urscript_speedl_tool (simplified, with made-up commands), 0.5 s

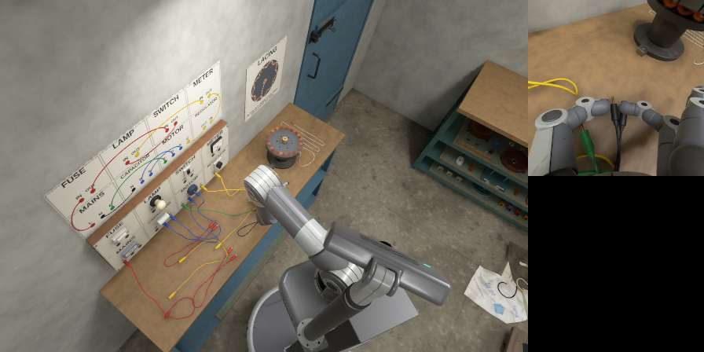R 111 1538 868, -2 64 77, 98 -14 14, 13, tips 0 -21 157, 30 123 159, 0 15 158, -30 122 159. Base. Camera 2381, 6 85 53, 100 -7 0

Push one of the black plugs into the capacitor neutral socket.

speedl(in_tool([-0.015, -0.003, 0.012, 0.00, 0.00, 0.00]), a=5)
rq_move(226)
set_thumb([0.000, -0.001, 0.002])
set_index([0.000, 0.003, -0.002])
set_middle([0.000, 0.006, 0.003])
set_ring([0.000, 0.000, 0.000])
set_base([0.000, 0.000, 0.000])
